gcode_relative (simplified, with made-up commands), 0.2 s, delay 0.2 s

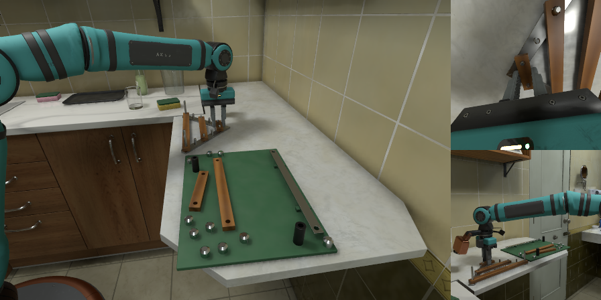R 811 120 933, 0 0 -100, -92 39 0, 23. Camera 424 -580 1270, 44 75 -49, 85 -52 -3

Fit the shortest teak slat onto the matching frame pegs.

G91 G1 X0.1 Y-1.5 Z-0.4 A0.0 B0.0 C0.0 S0.0
